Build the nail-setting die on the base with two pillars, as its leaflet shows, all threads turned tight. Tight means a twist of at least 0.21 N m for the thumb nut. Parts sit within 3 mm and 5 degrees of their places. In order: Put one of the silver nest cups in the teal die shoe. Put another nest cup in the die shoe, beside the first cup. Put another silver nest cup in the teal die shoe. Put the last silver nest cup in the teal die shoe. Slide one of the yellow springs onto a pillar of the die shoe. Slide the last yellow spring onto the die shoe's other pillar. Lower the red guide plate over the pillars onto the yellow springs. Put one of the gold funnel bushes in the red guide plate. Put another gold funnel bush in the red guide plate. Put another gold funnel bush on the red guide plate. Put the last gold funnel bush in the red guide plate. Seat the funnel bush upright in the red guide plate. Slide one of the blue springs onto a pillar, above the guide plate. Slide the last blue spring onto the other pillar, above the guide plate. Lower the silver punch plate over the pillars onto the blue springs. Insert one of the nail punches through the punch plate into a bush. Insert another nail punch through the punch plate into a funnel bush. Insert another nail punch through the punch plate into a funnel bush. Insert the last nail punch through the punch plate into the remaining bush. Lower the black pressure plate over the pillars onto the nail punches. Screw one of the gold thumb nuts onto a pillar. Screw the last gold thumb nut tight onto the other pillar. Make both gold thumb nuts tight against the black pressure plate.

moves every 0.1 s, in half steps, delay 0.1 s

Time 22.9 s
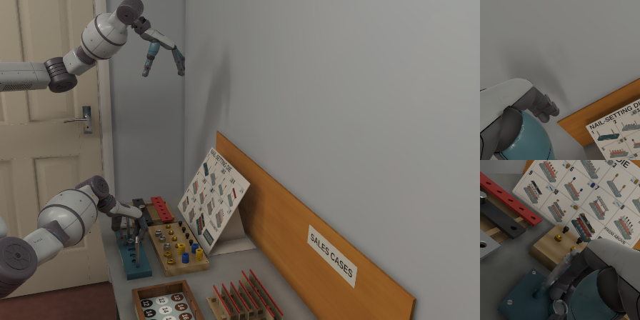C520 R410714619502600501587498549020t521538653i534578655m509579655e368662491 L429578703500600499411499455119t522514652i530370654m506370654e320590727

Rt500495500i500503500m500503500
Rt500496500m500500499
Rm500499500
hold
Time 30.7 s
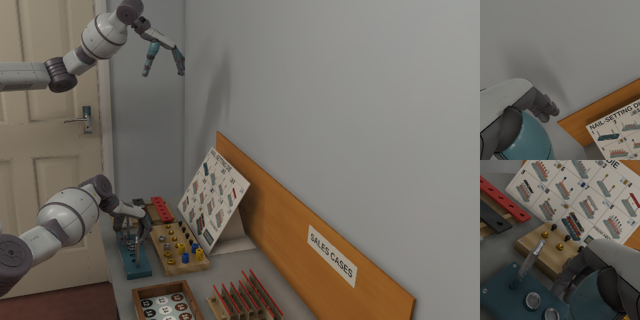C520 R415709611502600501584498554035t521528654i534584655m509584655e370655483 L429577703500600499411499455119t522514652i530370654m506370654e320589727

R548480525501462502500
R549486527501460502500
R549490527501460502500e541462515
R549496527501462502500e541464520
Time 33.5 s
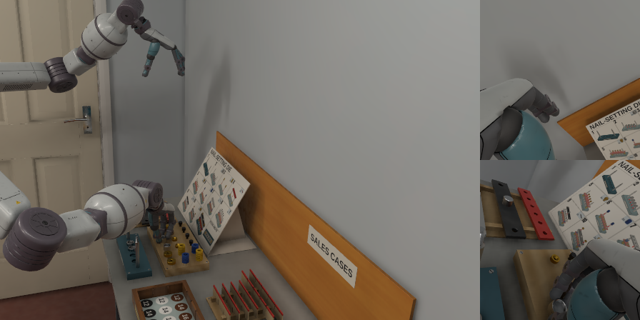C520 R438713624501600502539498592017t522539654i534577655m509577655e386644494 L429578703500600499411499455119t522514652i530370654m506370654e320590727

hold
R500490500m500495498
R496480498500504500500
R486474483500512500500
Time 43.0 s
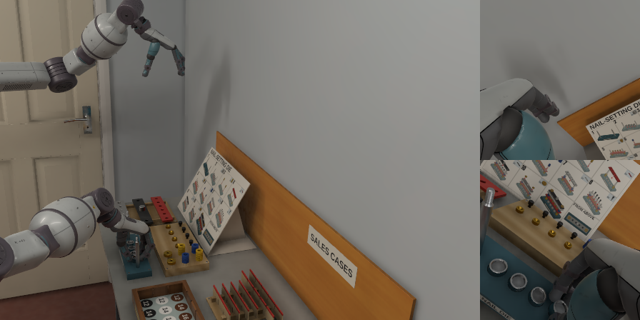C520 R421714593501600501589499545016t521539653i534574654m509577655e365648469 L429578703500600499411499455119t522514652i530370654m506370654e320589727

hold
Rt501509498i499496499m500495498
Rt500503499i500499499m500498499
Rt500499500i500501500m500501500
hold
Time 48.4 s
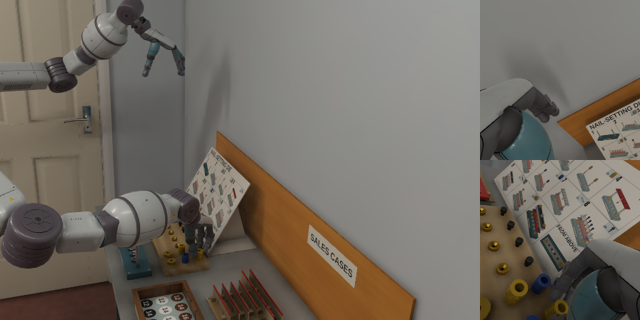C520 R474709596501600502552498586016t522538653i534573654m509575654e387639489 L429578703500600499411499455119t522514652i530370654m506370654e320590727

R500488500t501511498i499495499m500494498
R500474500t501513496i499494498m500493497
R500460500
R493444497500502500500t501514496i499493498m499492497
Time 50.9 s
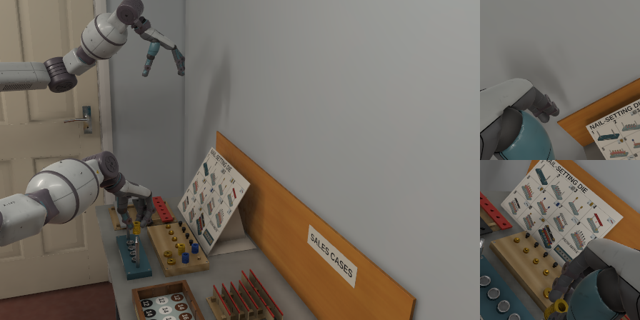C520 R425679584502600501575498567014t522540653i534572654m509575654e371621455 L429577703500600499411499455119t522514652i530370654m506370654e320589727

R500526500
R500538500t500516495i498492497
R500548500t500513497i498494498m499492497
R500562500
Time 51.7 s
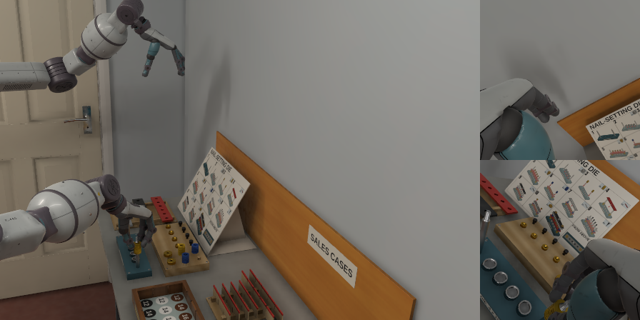C520 R425698583501600501575498567014t522539653i534572654m509574654e368628457 L429578703500600499411499455119t522514652i530370654m506370654e320590727

R500552500e495518506
R500536500t500515496
R501522502t500514496
R500510500
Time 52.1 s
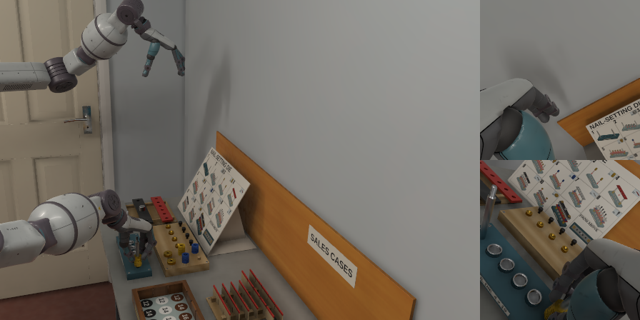C520 R425709583501600501575498567014t522539653i534572654m509574654e367633458 L429577703500600499411499455119t522514652i530370654m506370654e320589727

R500504500
hold
hold
Rt500507498i500497499m500496499
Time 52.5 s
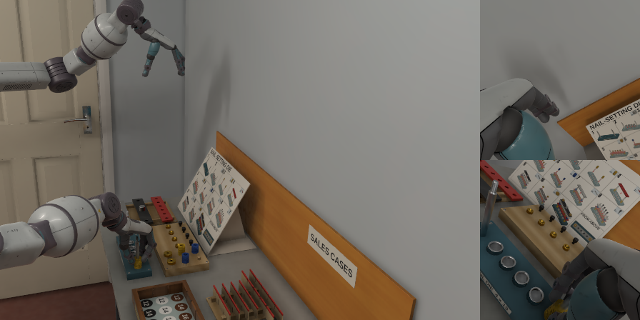C520 R425710583501600501575498567014t522539653i534572654m509574654e367633458 L429578703500600499411499455119t522514652i530370654m506370654e320589727

Rt500501500i500499500m500499500
Rt500499500i500501500m500501500
hold
Rt500499500i500501500m500501500
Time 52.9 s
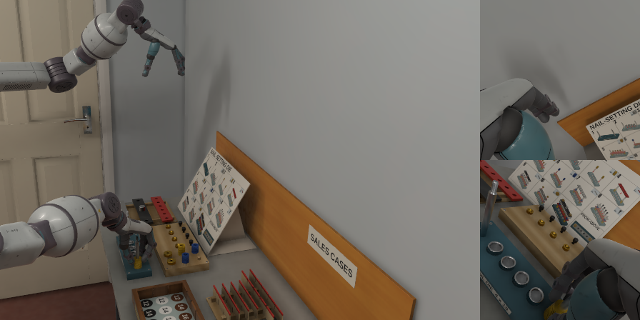C520 R425710583502600501575498567017t522537654i534574655m509576655e367633458 L429578703500600499411499455119t522514652i530370654m506370654e320589727

Ri500501500m500501500
Rt500496500i500506500m500505500
Rt500494500i499509500m500508500
Rt500496500i500507500m500505500
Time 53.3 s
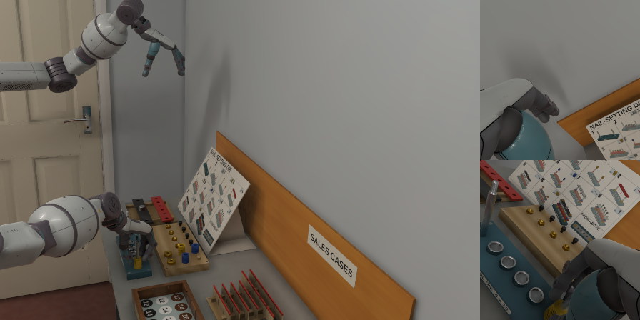C520 R425710583502600501575498567023t522534654i534577655m509579655e367633458 L429578703500600499411499455119t522514652i530370654m506370654e320590727

Rt500499500
Rt500502500
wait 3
R500492500
R500478500
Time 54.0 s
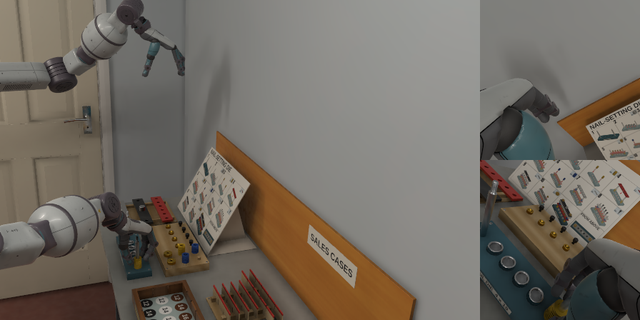C520 R425710583502600501575498567029t522533654i534583655m509583655e367633458 L429578703500600499411499455119t522514652i530370654m506370654e320590727

R500450500
R500420500
R500404500
R500410500
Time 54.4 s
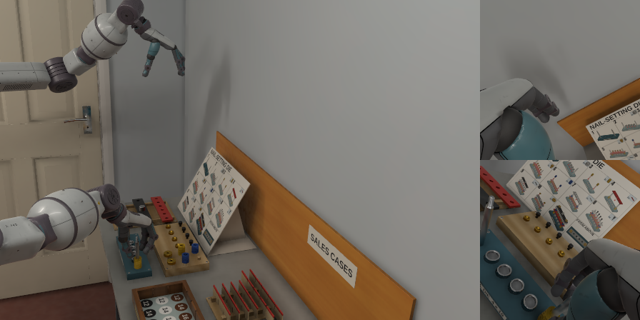C520 R425701583502600501575498567029t522533654i534583655m509583655e368630457 L429578703500600499411499455119t522514652i530370654m506370654e320589727

R501428502t500499500i500501500m500501500
R505448504
R521464515500492500500
R547478528500484500500
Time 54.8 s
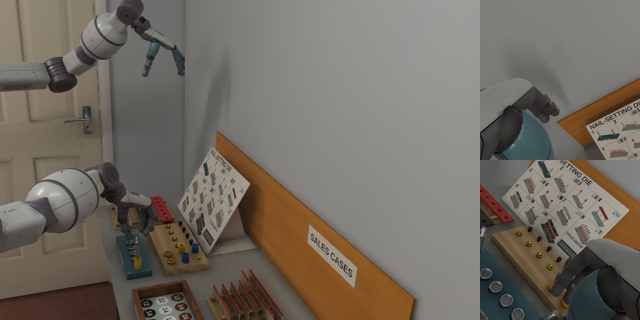C520 R425686584502600501575498567030t522533654i534583655m509583655e370624455 L429578703500600499411499455119t522514652i530370654m506370654e320590727

R572490542500474500500
R581504550501466502500e546514558
R581514550501460502500
R578522547500460500500
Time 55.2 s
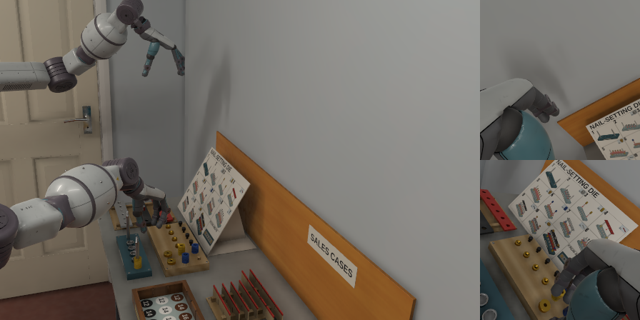C520 R437683591501600502563498578031t522532654i534584655m509584655e377626463 L429578703500600499411499455119t522514652i530370654m506370654e320590727

R573534543500460500500
R569546541502460499500
R560556536502464499500
R543564526500472497500
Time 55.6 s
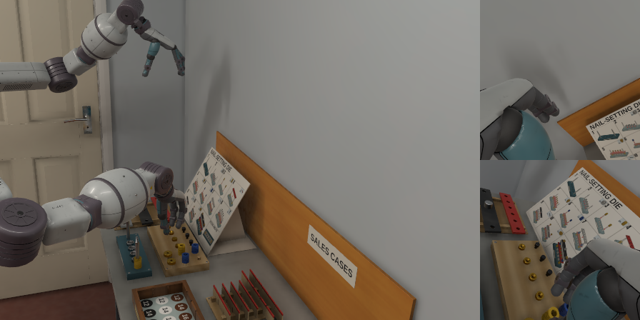C520 R452690600499600502538498592031t522532654i534584655m509584655e385630478 L429578703500600499411499455119t522514652i530370654m506370654e320589727

R525556514500480497500
R512540506500488497500
R503520500
R499510498
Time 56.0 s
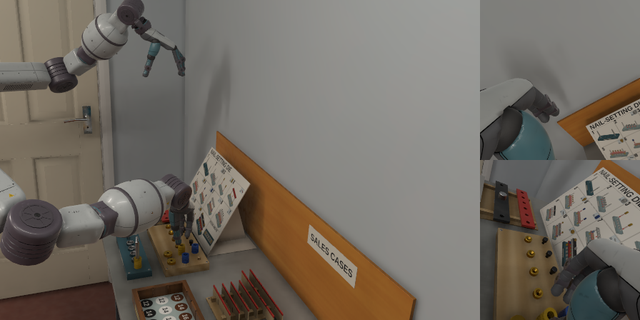C520 R458701604500600503523498597031t522532654i534584655m509584655e388636487 L429578703500600499411499455119t522514652i530370654m506370654e320590727

hold
hold
hold
R501510502
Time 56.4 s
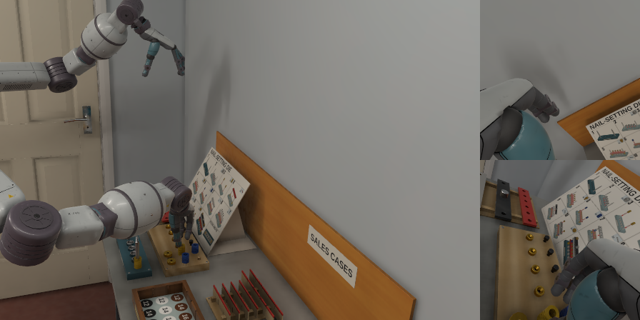C520 R458702603500600503523497597031t522532654i534584655m509584655e388636487 L429578703500600499411499455119t522514652i530370654m506370654e320590727

R500520503
R498528501500500503500
R500530500t500503500i500498500m500497500
R502524499500500500500t500506500i500495500m500494500
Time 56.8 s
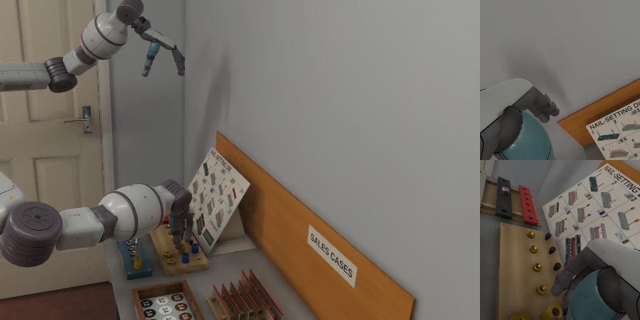C520 R458705604500600502523498597031t522532654i534584655m509584655e387638488 L429578703500600499411499455119t522514652i530370654m506370654e320590727

R500518500t500506500
Rt500506500i500495500m500494500
Rt500505500i500495500m500494500
R500500500t499500500i500495500m500494500
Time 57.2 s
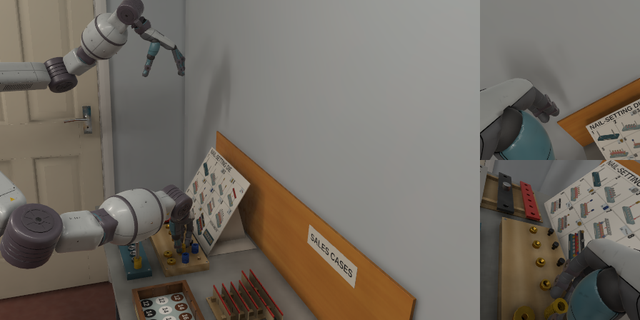C520 R458709603499600502523498597019t522538654i534578655m509578655e387639489 L429578703500600499411499455119t522514652i530370654m506370654e320590727

R500502500i500494500m500500499
Rt500508498i499498499m500496498
Rt501517495i499497498m500494497
Rt502520495i499496498m499492497
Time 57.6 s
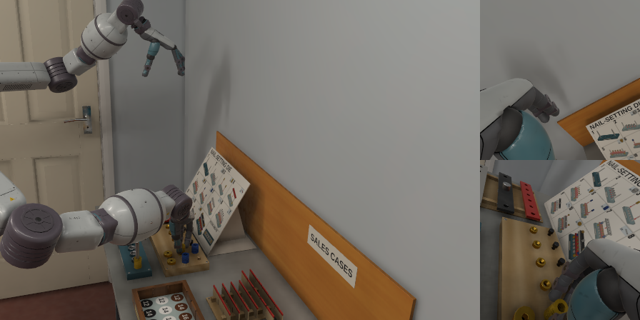C520 R458709604500600502523498597016t521538654i534574655m509575655e387639489 L429578703500600499411499455119t522514652i530370654m506370654e320590727

Rt502517495i499494498
Rm499491496
R501496502
R501486502
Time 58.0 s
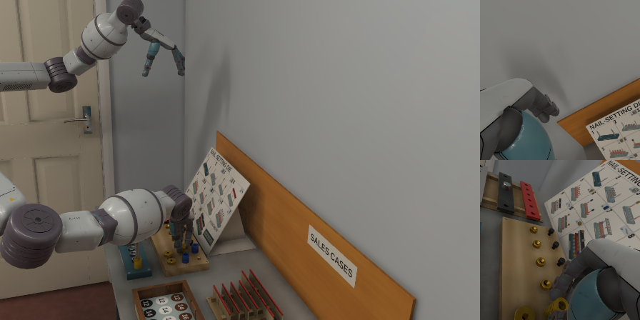C520 R458709603500600502523498597014t522541653i534575654m508576655e387639489 L429578703500600499411499455119t522514652i530370654m506370654e320590727

R501470502
R500454500t501516495i498493498
R491438504500506500500
R474422511500514500500t500515496e506468474
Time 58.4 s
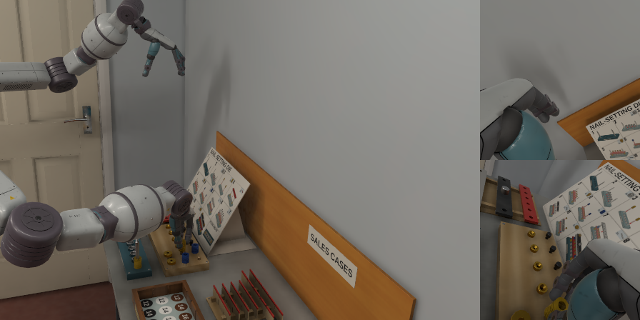C520 R458704604500600503523498597014t522541653i534575654m508575655e387637488 L429577703500600499411499455119t522514652i530370654m506370654e320589727

R450416523500522500500t500517494m500490496
R429422531500528500500t501519494i499491497m500489496
R410438540500532500500t501521493m500488495
R401452544500534500500
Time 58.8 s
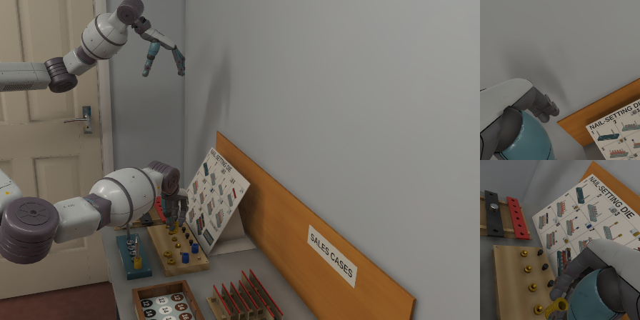C520 R450689608500600502536498593013t522541653i534575654m508576655e388632483 L429578703500600499411499455119t522514652i530370654m506370654e320590727

R399462548501536502500i498491497
R397470549501538502500
R396478548500536500500
R396484548500532500500
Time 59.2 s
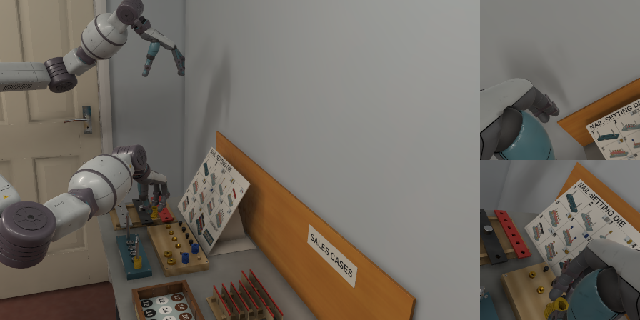C520 R430680617501600502558498581013t522541653i534575654m509576655e386636484 L429578703500600499411499455119t522514652i530370654m506370654e320590727

R407492542498526501500
R422496536498518501500
R444504528498512501500
R464508518500508500500
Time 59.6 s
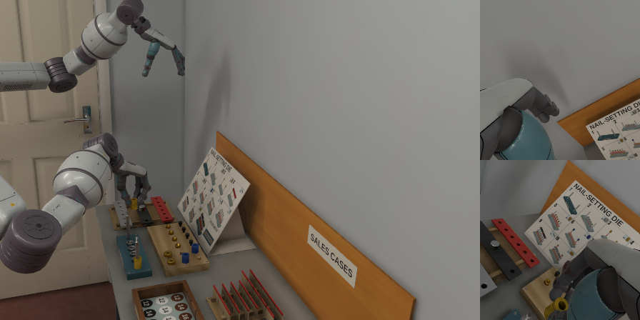C520 R412678625502600502572498569013t522541653i534575654m509576655e385645493 L429578703500600499411499455119t522514652i530370654m506370654e320590727

R480508510
hold
hold
Rt500518494i498492497m500489495
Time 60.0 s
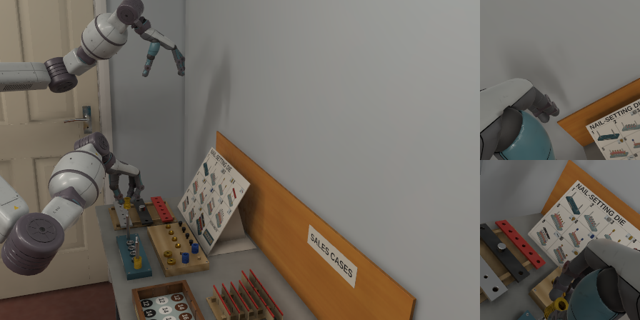C520 R407679628502600502575498566013t522541653i534575654m509576655e384649496 L429578703500600499411499455119t522514652i530370654m506370654e320590727

Rt500515495i498494498m500491496
R500502500
R501508502498500501500
R503518500i499494498e500498500
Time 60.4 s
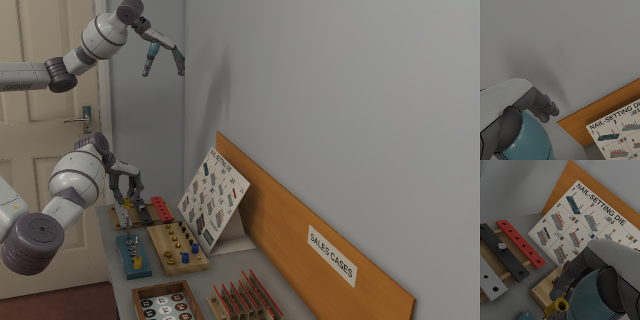C520 R407679628502600502575498567014t522541653i534575654m509575655e384648496 L429578703500600499411499455119t522514652i530370654m506370654e320590727

R502522499
R500524500
R497536500
R500550500
